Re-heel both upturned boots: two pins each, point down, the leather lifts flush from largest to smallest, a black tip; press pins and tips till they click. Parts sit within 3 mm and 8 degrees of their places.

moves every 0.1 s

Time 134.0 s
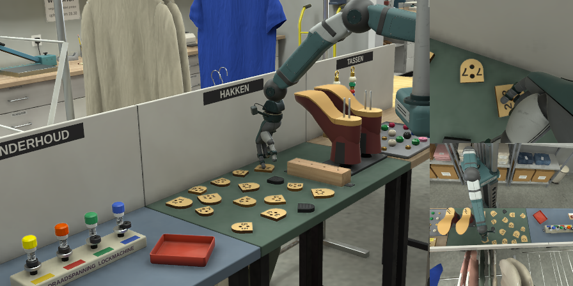C516 R538652707513585449465552578047t515504624i515590625m506543574e602535677

hold
Ri500502500
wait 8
Ri500503500
hold
hold
hold
hold
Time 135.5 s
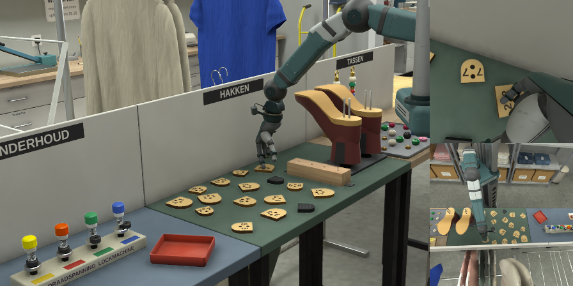C516 R537652706513585449465552578047t515504624i515589626m506543574e602534677

R501493499i500504500
R501483499
R502470502i500500499
R506460504501499501500i500498500
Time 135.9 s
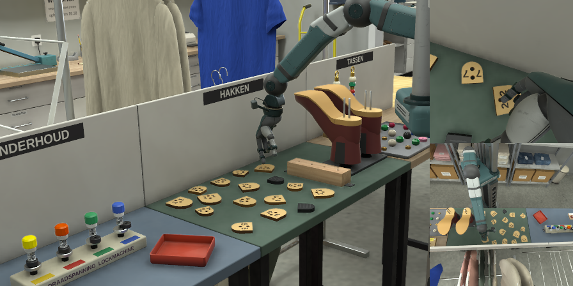C516 R538645706513585449465552578049t515504624i515592625m506543574e603529676

R512452509502497502500i500497500
R518448513503496503500
R521446516504496503500
R521446516504496503500
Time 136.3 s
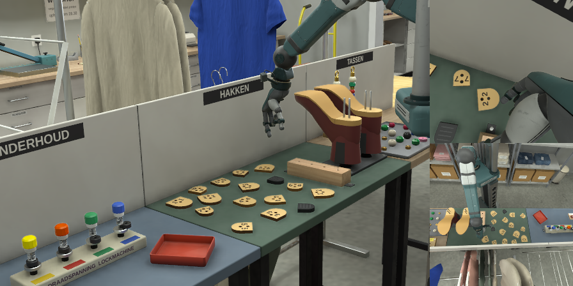C516 R545623712511588454459546579047t515504624i515589625m506543574e613511674

R521446515505496503500
R521446515505497503500
R521446516505497503500
R523448517506496503500
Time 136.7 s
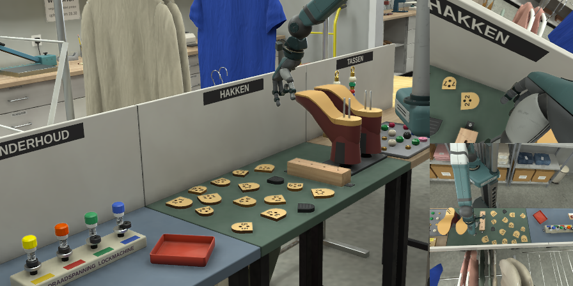C516 R554599719508592462453538580047t515504624i515589625m506543574e626495670

R529459521508495504500
R536470527511495505500
R542482532513495505500
R546491534515496505500
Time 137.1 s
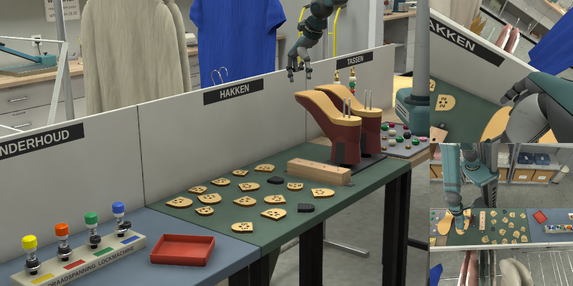C516 R568586730504597477445521581047t515504624i515589625m506543574e639485666

R546495533515498504500
R542496531513499502500
R534497525510500501500
R524499518507500500500
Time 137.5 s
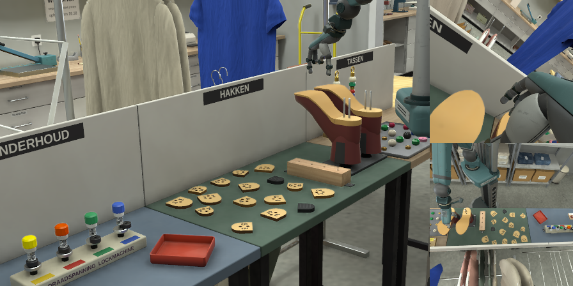C516 R585584743500600496443503582047t515504624i515589625m506543574e648481665

R513500510504500500500
hold
R501500501
hold
hold
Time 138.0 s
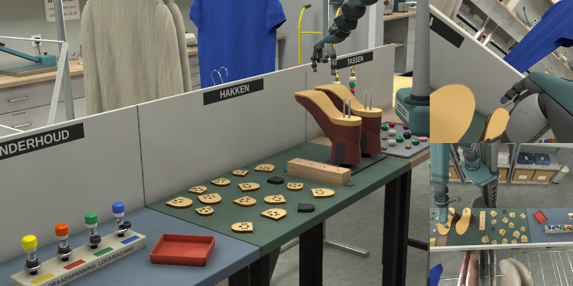C516 R588584746500600500443500582047t515504624i515589625m506543574e650481665

hold
B498500497
B493500488
B485500478
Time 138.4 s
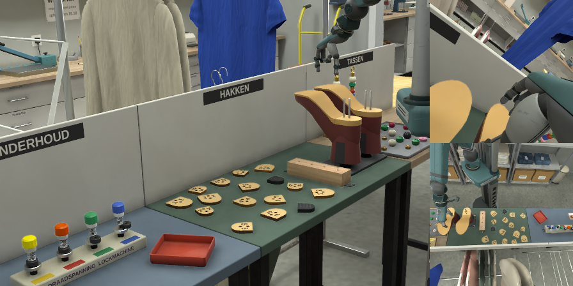C516 R591584746500600500445500583047t515504624i515589625m506543574e651481664

R501499499 B477501469
B470501462
R501499499 B465501456
B459501447
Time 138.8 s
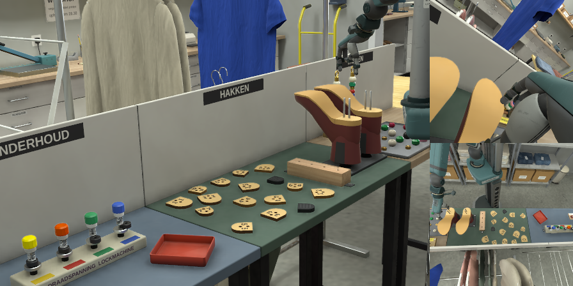C516 R608584744500600500457500590047t515504624i515589625m506543574e655481654

B455501439
B453502432
B452502429
R501500501 B452502429
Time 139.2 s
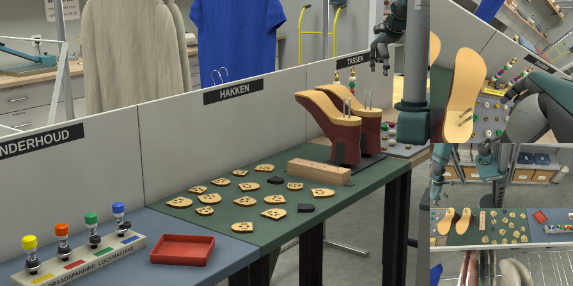C516 R635584733500600500480500598047t515504624i515589625m506543574e659481636

B452502429
B455502431
B459501437
B465501445
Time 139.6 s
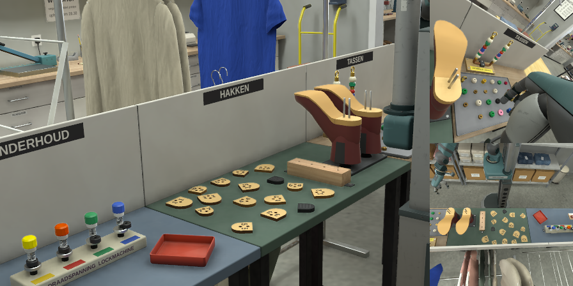C516 R655584718500600500500500600047t515504624i515589625m506543574e659481619

R500501501 B471501453
B477500463
B484500476
R500500501 B492500486
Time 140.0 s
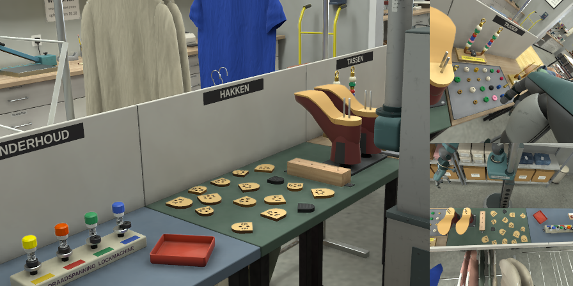C516 R663584710500600500509500600047t515504624i515589625m506543574e657481610

R499500501 B498500496
B501500506
B501500515
B500500524
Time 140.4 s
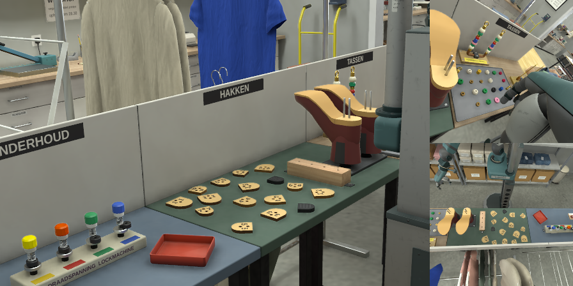C516 R658584711500600500506500600047t515504624i515589625m506543574e656481610

B500500533
R500500500 B500500541
B500500549
R499500500 B500500555
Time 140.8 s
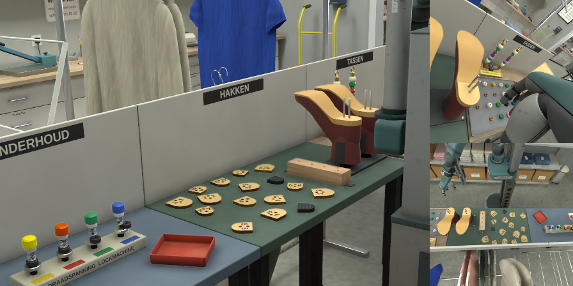C516 R638584712500600500493500600047t515504624i515589625m506543574e650481611

B500500562
B500500567
B499500572
B499500575
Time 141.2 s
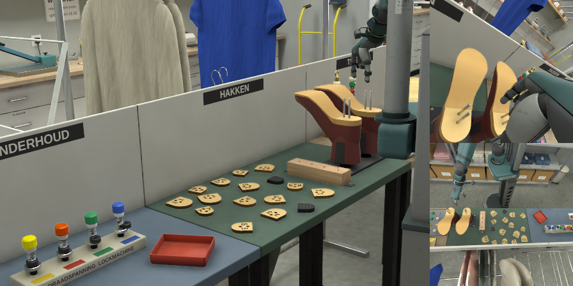C516 R607584708500600500473500596047t515504624i515589625m506543574e640481611

R499500499 B500500578
B500500581
B500500583
B500500583
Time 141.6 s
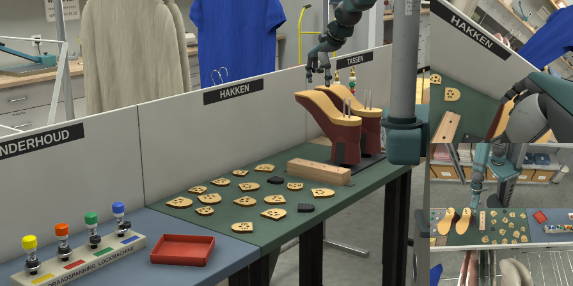C516 R572584694500600500450500587047t515504624i515589625m506543574e628481609

B500500582
B499500580
B499500578
B500500576
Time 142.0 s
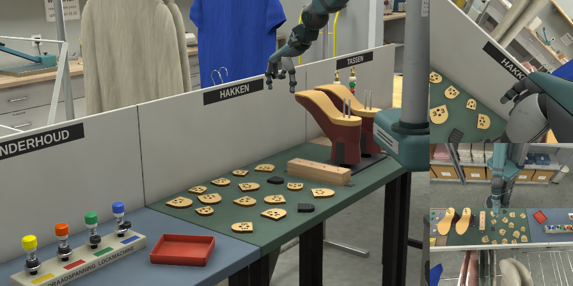C516 R542584673500600500431500572047t515504624i515589625m506543574e617481604

B500500572
B500500567
B500500560
B500500554
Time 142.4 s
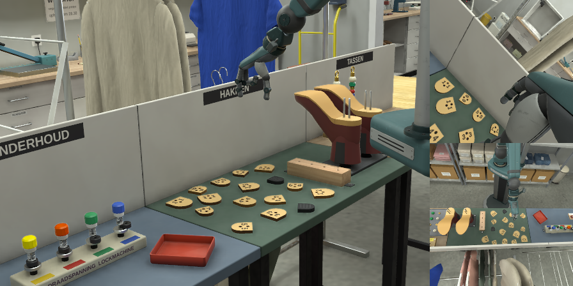C516 R522584651500600500418500557047t515504624i515589625m506543574e608481598

B499500548
R501500501 B499500541
B500500533
B500500524
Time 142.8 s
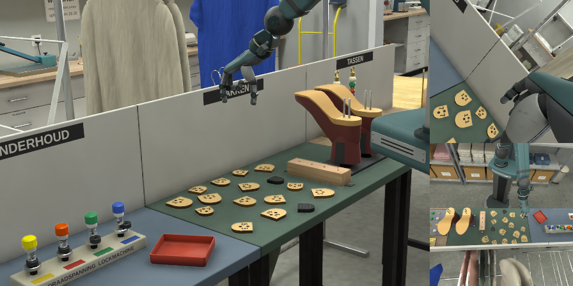C516 R512584636500600500412500547047t515504624i515589625m506543574e604481593

B500500516
R501500501 B500500508
hold
R500500500
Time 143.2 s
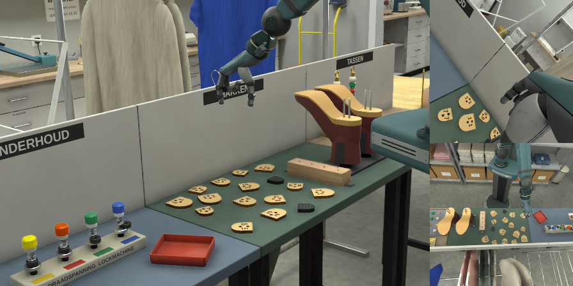C516 R511584634500600500411500545047t515504624i515589625m506543574e603481592

hold
hold
R500499500
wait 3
R496496501499501500500t500493500i500507500
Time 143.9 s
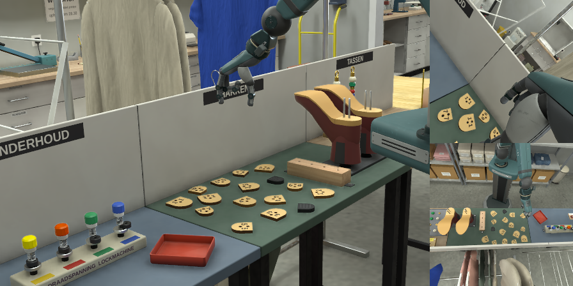C516 R511584634500600500411500545047t515504624i515589625m506543574e603481592

R491495503498502501500
R483515505497504502500i500506500
R475539508495507503500
R469552510494508503500
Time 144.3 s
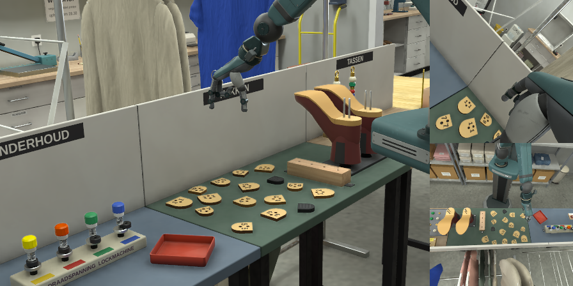C516 R504591636497600495414500551058t515497624i515597625m506543574e595486595

R468555510495508504500
R469555510495508504500
R469555510495508504500
R468555510496507505500
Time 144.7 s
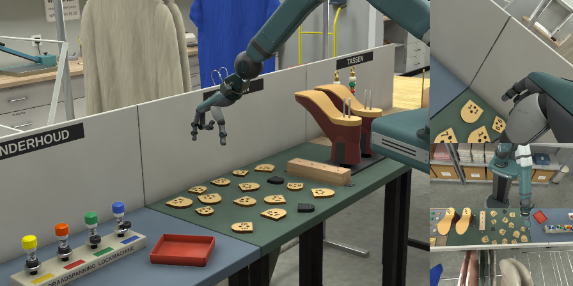C516 R490614640492599487421501561058t515497624i515597625m506543574e578503603

R468556510496507505500
R469555509496507505500
R469555509496506505500
R473552508497505504500
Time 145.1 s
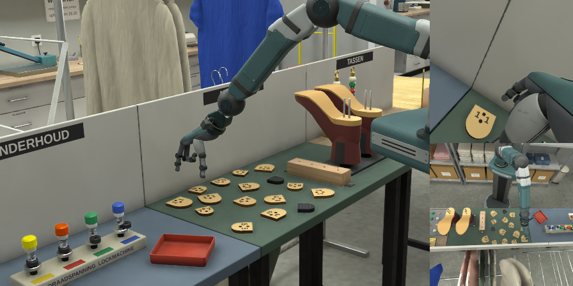C516 R475638644485597482427501568058t515497624i515597626m506543574e565527609

R479546507498504504500
R488535504499503503500
R496523502
R499510501
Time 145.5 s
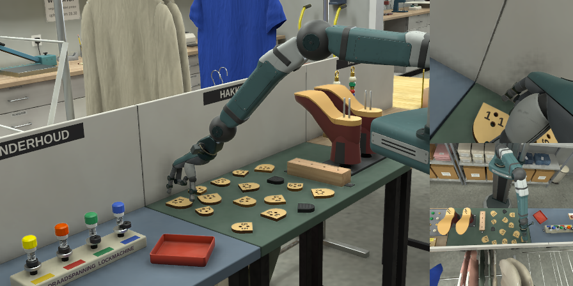C516 R469653645481596480430501571058t515497624i515597626m506543574e561544610

R500503501
hold
hold
R501504500
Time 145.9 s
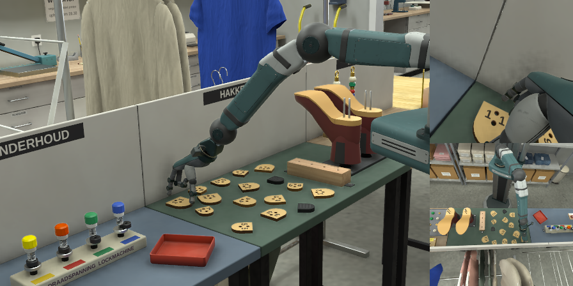C516 R469655646480596481430500571058t515497624i515597626m506543574e561545610

R502509500
R502510500
R501508500
R500505500
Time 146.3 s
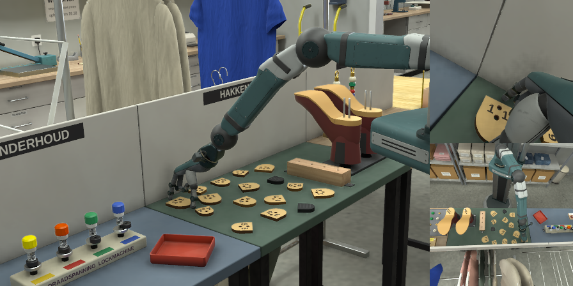C516 R470659646481596481430500571058t515497624i515597626m506543574e561548611

hold
hold
Rt500506500i500495500
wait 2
Rt500506500i500496500
Rt500506500i500496500
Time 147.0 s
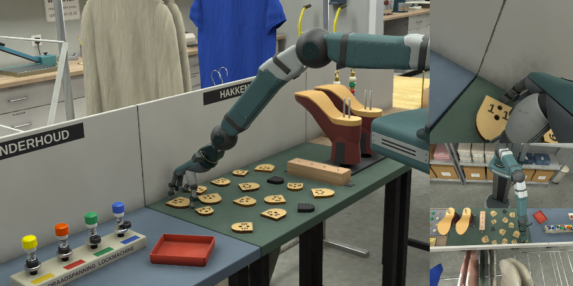C516 R470659645481596481430500571048t516503624i515590625m506543574e561548611

Rt500506500i500495500
Rt499506500i500495500
Rt499506500i500495500
Rt499506500i500495500
Rt500502500i500499500
Rt500505500i500496500m500500498
R500500500502497498500m500500497
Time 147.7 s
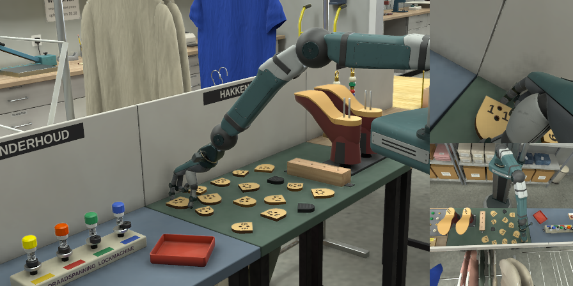C516 R470659645481596481429500571043t516507624i515586625m506544573e561548611

R499500500504493496500m500500497
R498500499507488494500i500496500m500500497
R498500499510483493500
R498500498513480492500m500500497
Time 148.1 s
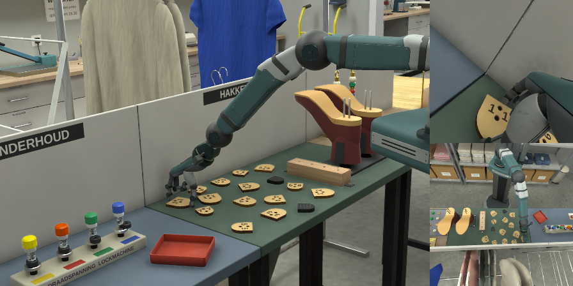C516 R470659645492599488419500558042t516507624i515586625m506544570e560549610

R499500497514478492500
R499500497515477493500
R499500497516477494500
R499501497516477496500
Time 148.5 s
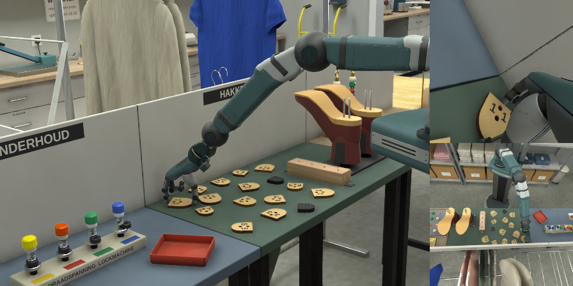C516 R470659645503599513403500523042t516507624i515586625m506544568e559550608

R500501496517477497500
R501501496518478499500
R502502497518479500500
R502502497517482501500
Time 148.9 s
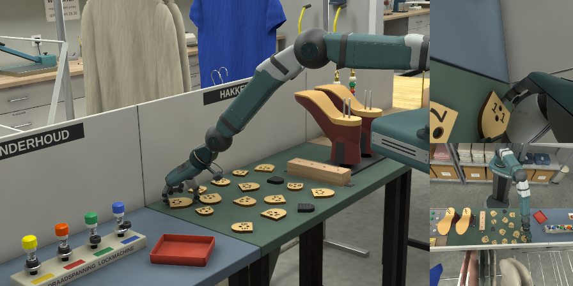C516 R470659645497592539400500491042t516507624i515586625m506544568e559548607

R501502498514486502500
R501502498510491502500
R501502499506495501500
hold
